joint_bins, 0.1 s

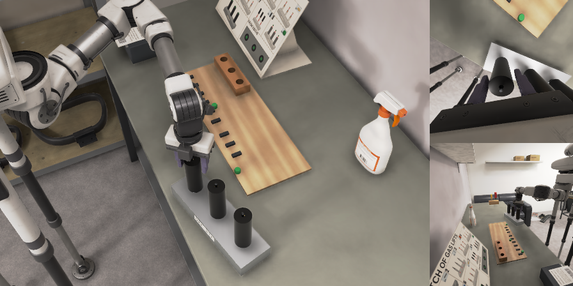R joints -31 101 90 129 81 84 -144, 551 -204 154, 0 1 -100, 73 -68 -1, 55. Torso joints 658. Base. Camera 318 -953 1209, 23 58 -78, 91 -42 -4

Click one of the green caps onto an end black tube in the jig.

128 129 126 128 126 129 128 127 128 128 128 128
